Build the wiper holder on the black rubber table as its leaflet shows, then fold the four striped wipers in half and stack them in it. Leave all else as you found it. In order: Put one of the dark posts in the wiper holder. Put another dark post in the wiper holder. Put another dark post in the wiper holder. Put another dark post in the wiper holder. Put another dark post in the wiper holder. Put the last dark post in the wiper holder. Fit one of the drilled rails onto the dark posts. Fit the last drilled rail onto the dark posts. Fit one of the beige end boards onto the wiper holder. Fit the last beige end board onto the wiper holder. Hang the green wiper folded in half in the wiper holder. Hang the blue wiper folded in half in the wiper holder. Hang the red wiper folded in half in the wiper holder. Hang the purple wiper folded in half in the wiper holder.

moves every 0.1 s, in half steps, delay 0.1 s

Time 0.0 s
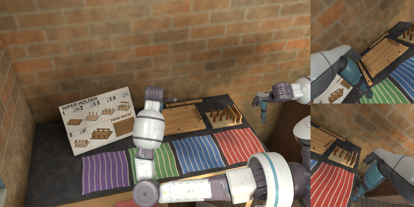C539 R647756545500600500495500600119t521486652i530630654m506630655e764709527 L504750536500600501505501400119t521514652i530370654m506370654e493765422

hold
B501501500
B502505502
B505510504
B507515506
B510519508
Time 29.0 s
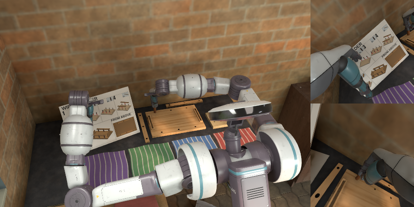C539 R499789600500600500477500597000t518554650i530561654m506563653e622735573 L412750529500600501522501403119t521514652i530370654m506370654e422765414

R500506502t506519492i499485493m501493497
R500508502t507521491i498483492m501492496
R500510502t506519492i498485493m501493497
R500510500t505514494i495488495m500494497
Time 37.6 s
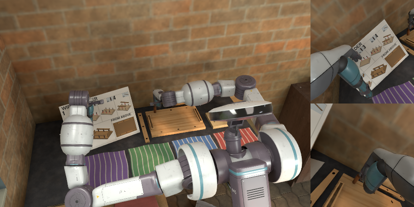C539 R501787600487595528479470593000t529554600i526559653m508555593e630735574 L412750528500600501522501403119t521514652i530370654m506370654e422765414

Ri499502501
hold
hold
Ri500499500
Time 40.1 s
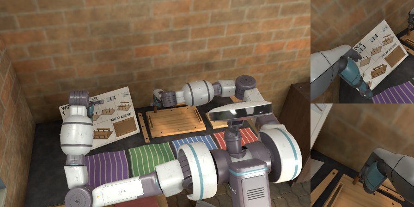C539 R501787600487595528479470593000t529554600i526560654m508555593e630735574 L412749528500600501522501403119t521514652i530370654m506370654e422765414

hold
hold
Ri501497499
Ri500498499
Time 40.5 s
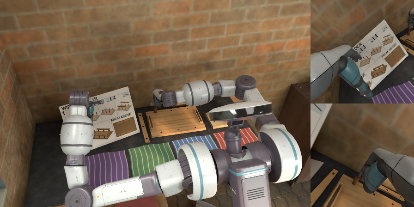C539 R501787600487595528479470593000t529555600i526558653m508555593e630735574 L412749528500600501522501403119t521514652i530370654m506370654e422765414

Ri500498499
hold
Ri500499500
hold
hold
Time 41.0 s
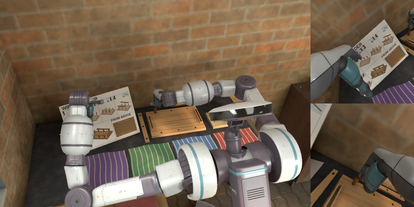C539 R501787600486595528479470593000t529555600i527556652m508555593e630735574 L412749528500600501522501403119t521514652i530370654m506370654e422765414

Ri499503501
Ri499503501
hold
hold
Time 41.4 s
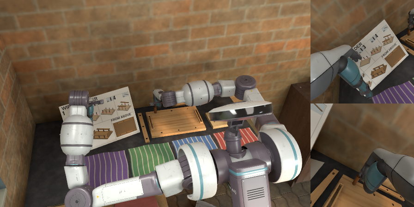C539 R501787600486595528479470593000t529554600i526561654m508555593e630735574 L412749528500600501522501403119t521514652i530370654m506370654e422765414

hold
Ri500497499
hold
Ri501496499
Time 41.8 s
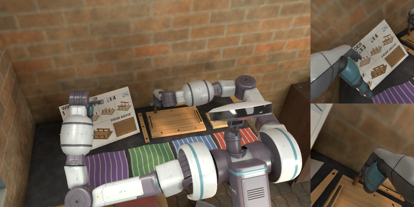C539 R501787600487595528479470593000t529555600i525562654m508555593e630735574 L412749528500600501522501403119t521514652i530370654m506370654e422765414

Ri501495498
hold
hold
Ri500498500
hold
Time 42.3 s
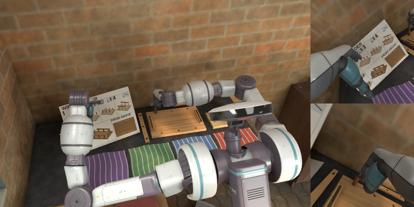C539 R501787600487595528479470593000t529554600i526560653m508555593e630735574 L412750528500600501522501403119t521514652i530370654m506370654e422765414

hold
Ri501496499
Ri500497499
Ri500497499
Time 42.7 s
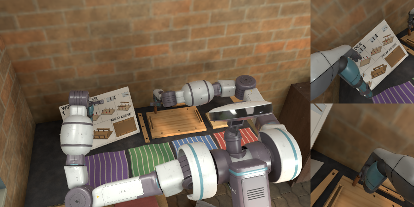C539 R501787600487595528479470593000t529555600i526560654m508555593e630735574 L412749528500600501522501403119t521514652i530370654m506370654e422765414

Ri500496499
hold
hold
hold
Ri500498499
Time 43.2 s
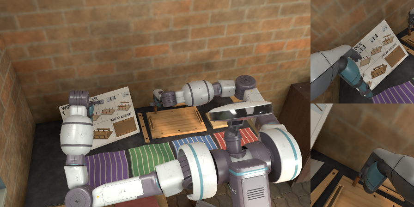C539 R501787600487595528479470593000t529554600i526559653m508555593e630735574 L412749528500600501522501403119t521514652i530370654m506370654e422765414

hold
hold
Ri500499500
hold
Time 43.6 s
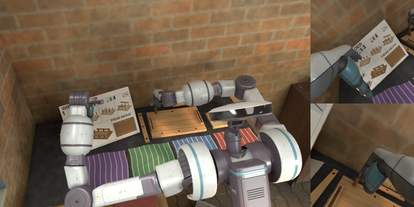C539 R501787600487595528479470593000t529554600i526559653m508555593e630735574 L412749528500600501522501403119t521514652i530370654m506370654e422765414

hold
Ri500498499
hold
R499534504
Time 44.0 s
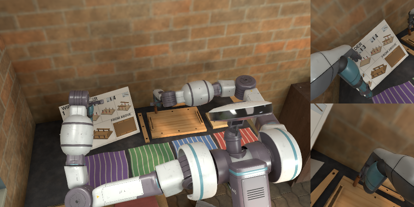C539 R501787600487595528479470593000t529554600i526559654m508555593e630735574 L412749528500600501522501403119t521514652i530370654m506370654e422765414

R499536504
R499540506i500499500e498510500
R499542506
R499546506
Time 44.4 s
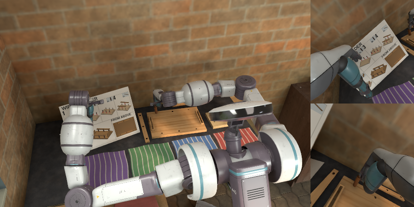C539 R501787600487595528479470593000t529554600i526559653m508555593e630735574 L412749528500600501522501403119t521514652i530370654m506370654e422765414

R499550506
R499552506
R499554506
hold
R498556508
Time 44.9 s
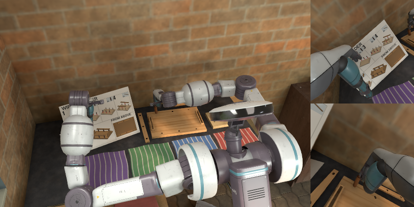C539 R501787600486595529479469593000t529554600i526560654m508555593e630735574 L412749528500600501522501403119t521514652i530370654m506370654e422765414

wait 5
R499546506
R499536506
R499526506
R499514504e500494500
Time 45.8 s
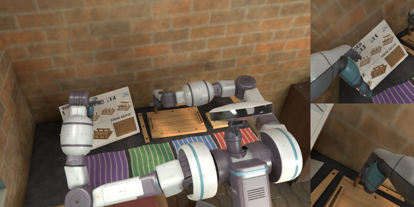C539 R501787600486595529479469593000t529554600i526560654m508555593e630735574 L412749528500600501522501403119t521514652i530370654m506370654e422765414

R500502502
R500490500
R501480496
R501470494i500500499
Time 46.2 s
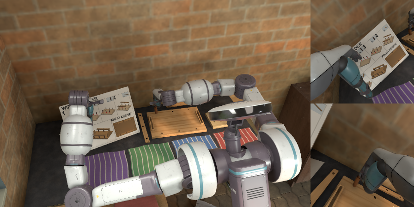C539 R501786600488596527479471593000t529554600i526559653m508555593e630734574 L412750529500600501522501403119t521514652i530370654m506370654e422765414

R501472488
R499478485
R499486487i500501501
R497490493
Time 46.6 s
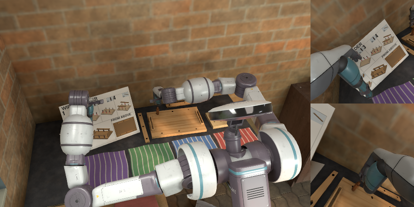C539 R501781598488596526479471593000t529554600i526559653m508555593e630731573 L412750529500600501522501403119t521514652i530370654m506370654e422765414

R499496496i500501500
hold
Ri500499500
Ri500500501
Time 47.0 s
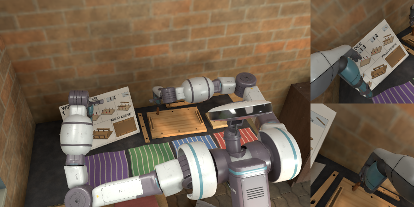C539 R501779597488596526479472593000t529555600i526560653m508555593e629731573 L412750529500600501522501403119t521514652i530370654m506370654e422765414

Ri500499500
Ri500499500
hold
Rt500500503i500503501m500500501
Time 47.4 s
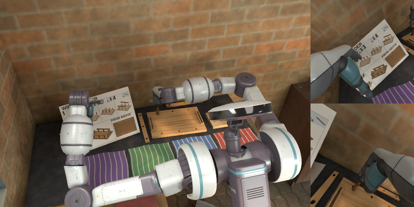C539 R501780597488596526479472593000t529555600i526560654m508555593e629731573 L412750529500600501522501403119t521514652i530370654m506370654e422765414

Rt499498521i499518504m500501512
Rt496477546i499542505m498516540
Rt492449550i502554501m497553557
Rt494436532i504549498m498569547
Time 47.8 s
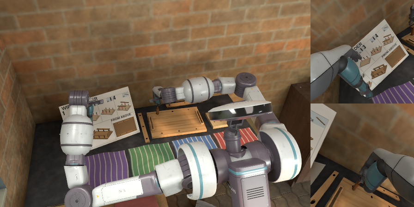C539 R501780597488596526479472593000t528552621i525575658m508555608e629731573 L412750529500600501522501403119t521514652i530370654m506370654e422765414

Rt497454510i505530496m499560522
Rt499477499i503515497m501527505
Rt499491498i501511497m500512500
hold
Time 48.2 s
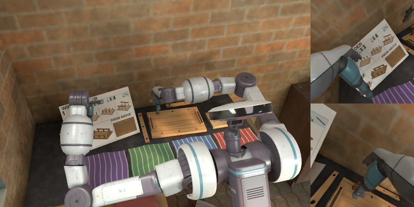C539 R501780597488596526479472593114t522490653i530623656m506626655e629731573 L412750529500600501522501403119t521514652i530370654m506370654e422765414

Rm500504499
hold
hold
hold
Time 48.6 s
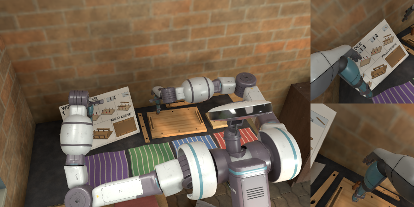C539 R501780597488596526479472593119t521486652i530629654m506630655e629731573 L412750529500600501522501403119t521514652i530370654m506370654e422765414

hold
hold
hold
hold
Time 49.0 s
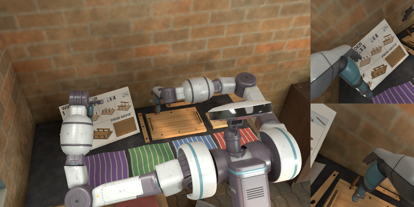C539 R501780597488596526479472593119t521486652i530629654m506630655e629731573 L412750529500600501522501403119t521514652i530370654m506370654e422765414

hold
hold
hold
hold
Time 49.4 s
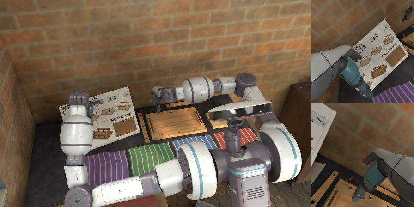C539 R501780597488596526479472593119t521486652i530629654m506630655e629731573 L412750529500600501522501403119t521514652i530370654m506370654e422765414

hold
hold
hold
hold
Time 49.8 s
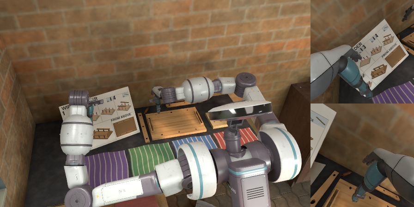C539 R501780597488596526479472593119t521486652i530629654m506630655e629731573 L412750529500600501522501403119t521514652i530370654m506370654e422765414

hold
hold
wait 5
R500502502500498500500t500508502i500496501m500496500
R497502503500496498500t500511502i500493501m500493500
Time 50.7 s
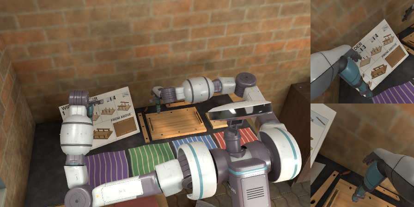C539 R501780597488596526479472593119t521486652i530629654m506630655e629731573 L412750529500600501522501403119t521514652i530370654m506370654e422765414

R495504505499492496500t500514501i500490500m500490500e498492500
R491504504499488494500t500511500i500494499m500489500
R491504504499486494500t500509499m500489500
R489506504499484494500t500509500i501496499m500489500
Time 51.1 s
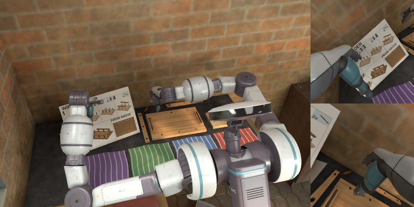C539 R500780598489596525472473592095t521502654i529616655m506618655e629730573 L412750529500600501522501403119t521514652i530370654m506370654e422766414

R490508506499484494500t500510500i500493500m500489500
R490508508499482494500t500511500i500490500m500489500
R490506508499482494500t500510500i500489500m500489500
R488506506498482491500t500509500i500489500m500489500e502490499
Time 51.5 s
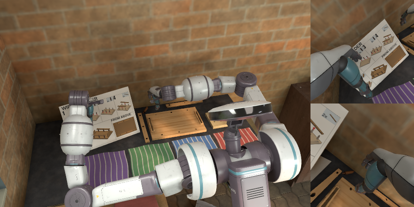C539 R498782599491597524460475588072t521514653i530608655m506605655e630730573 L412750529500600501522501403119t521514652i530370654m506370654e422765414

R488506506498484491500t500509500i500489500m500489500
R488504507499484494500t500508500i500489500m500488500
R488510506499484494500t500508500i500489500m500488500
R488508507499482494500t500509500i500489500m500495500
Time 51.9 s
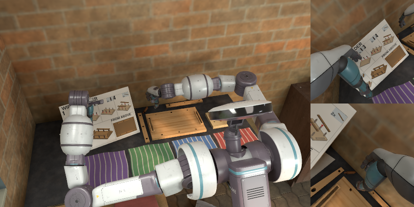C539 R495783600494597522447478582046t521525653i530593655m506589655e629728573 L412750529500600501522501403119t521514652i530370654m506370654e422765414

R488506507499482494500t500502500i500494500m500495500
R490506506497484493500t500503500i500495500m500498500
R489506504497484493500t500501499i500497499
R488506506499484494500t501510498i500492498m500496499
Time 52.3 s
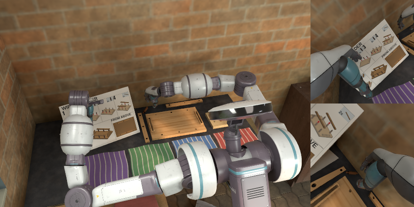C539 R493785602497598520437482576035t521529653i530585655m506585655e628729573 L412750529500600501522501403119t521514652i530370654m506370654e422765414

R488506506499482494500t500502500i500499500m500499500e496492499
R488508507500482492500t500504500i500498500m500498500
R488506507500482492500t500497501i500503501m500502500
R488508506497484493500
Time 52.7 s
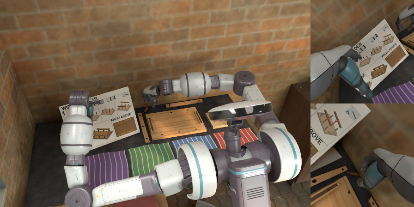C539 R491786603500598520428486568028t522534653i530582654m506583654e627727573 L412750529500600501522501403119t521514652i530370654m506370654e422765414

R490506506497484493500
R488506506499484494500t500499500
R488506506500482492500
R488508506500482492500
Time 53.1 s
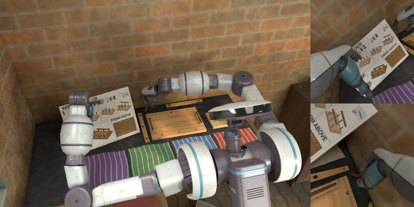C539 R489788604503598519419491558032t522532653i530584655m506584654e624728573 L412750529500600501522501403119t521514652i530370654m506370654e422765414

R488508506497484493500
R488508506497484493500
R488508507499484494500
R488508507499484494500e486496497
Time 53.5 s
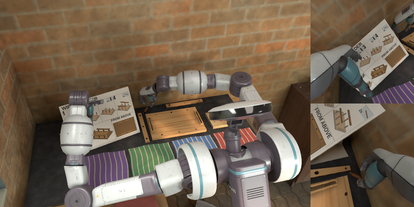C539 R487789605506598519413496549032t522532653i530584655m506584654e622729572 L412750529500600501522501403119t521514652i530370654m506370654e422765414

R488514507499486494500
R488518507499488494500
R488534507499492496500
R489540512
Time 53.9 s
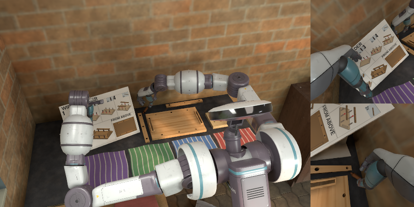C539 R484792606508598519409500541032t522532653i530584655m506584654e619729572 L412750529500600501522501403119t521514652i530370654m506370654e422765414

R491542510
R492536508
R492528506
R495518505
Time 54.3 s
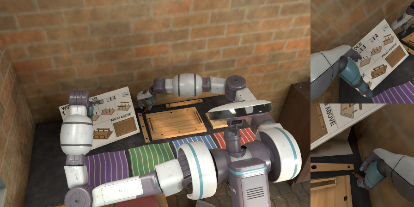C539 R483800608508598519409500540032t522532653i530584655m506584654e616734572 L412750529500600501522501403119t521514652i530370654m506370654e422765414

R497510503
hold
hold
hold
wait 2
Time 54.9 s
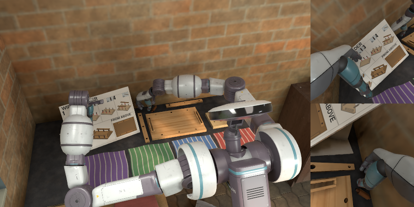C539 R482802609508598519409500540032t522532653i530584655m506584654e615736571 L412750529500600501522501403119t521514652i530370654m506370654e422765414

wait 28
R504498501
R510498502e508490502
R516494504500502500500
R519492506
R525492508500502500500
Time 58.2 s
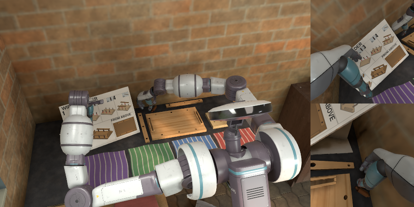C539 R485801610508598519409500541032t522532653i530584655m506584654e617734572 L412750529500600501522501403119t521514652i530370654m506370654e422765414

R529492509500502500500
R531494509
R531496509
R531500507
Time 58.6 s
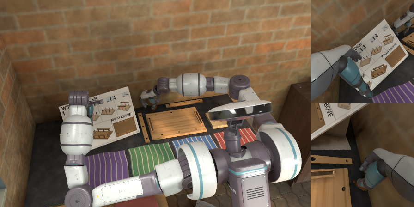C539 R490800611508598519409500542032t522532653i530584655m506584654e622734573 L412750529500600501522501403119t521514652i530370654m506370654e422765414

R531502507
R527506506e522494503
R525510508e520496503
R514514503
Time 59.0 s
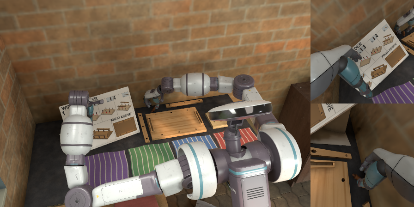C539 R496801613509598519409500542032t522532653i530584655m506584654e628734573 L412750529500600501522501403119t521514652i530370654m506370654e422765414

R508520502
R502518500
R501514502
hold
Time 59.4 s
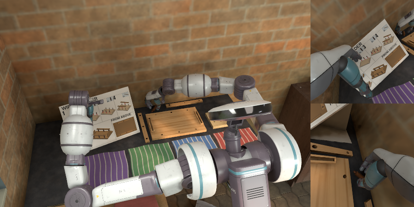C539 R497804613509598519409500542032t522532653i530584655m506584654e629736574 L412750529500600501522501403119t521514652i530370654m506370654e422765414

hold
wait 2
R498504500
R500508500
R500512500
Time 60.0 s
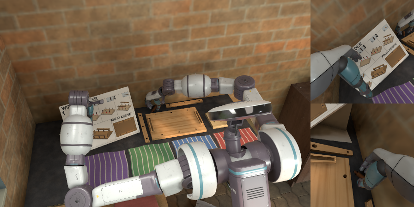C539 R497804613509598519409500542032t522532653i530584655m506584654e629736574 L412750529500600501522501403119t521514652i530370654m506370654e422765414

R500510500
R500508500
R500508500
hold
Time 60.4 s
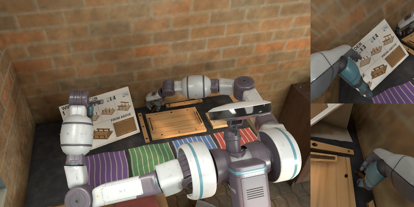C539 R497806613509598519409500542032t522532653i530584655m506584654e629737574 L412750529500600501522501403119t521514652i530370654m506370654e422765414

R500500500
hold
Ri501501500
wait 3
Ri500501500
R500500500499500504500t500503500i500497500m500497500
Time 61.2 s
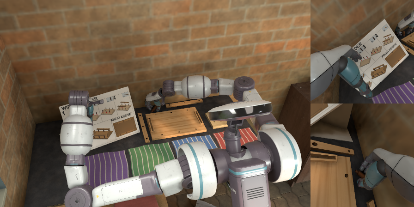C539 R497807613509598519409500542032t522532653i530584654m506584654e629738574 L412750529500600501522501403119t521514652i530370654m506370654e422765414

R502502500499500506500t500504500i500496500m500496500
R504502501498500508500t500504500m500496500
R502502500498500508500t500504500i500496500m500496500
Rt500503500i500496500m500496500
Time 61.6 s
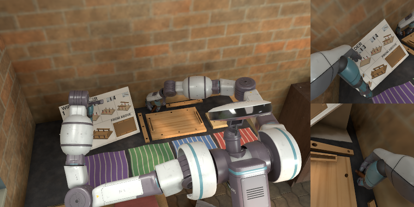C539 R497807613504598518409496542025t522536653i530580654m506581654e631739574 L412750529500600501522501403119t521514652i530370654m506370654e422765414

Rt500504500i500496500m500496500
Rt500504500i500496500m500495500
Rt500505500i500496500m500496500
R500502500t500505500i500496500m500495500
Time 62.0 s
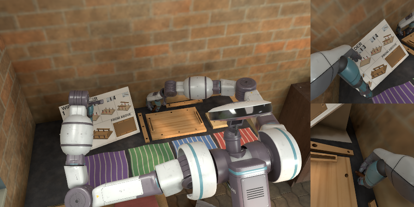C539 R497807613503598518409496542017t521538653i530576654m506575654e632740574 L412750529500600501522501403119t521514652i530370654m506370654e422765414

Rt500505500i500495500m500495500
Rt500501500i499500500m500498500
Rt501507498i499497499
Rt501512496i499494497m500498498
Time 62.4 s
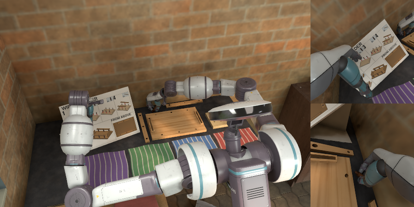C539 R497807613503598518409495542013t521539654i530574655m506572655e632740574 L412750529500600501522501403119t521514652i530370654m506370654e422765414

Rt501513496
Ri500492497m500496498
Rt501512497i500492498
hold
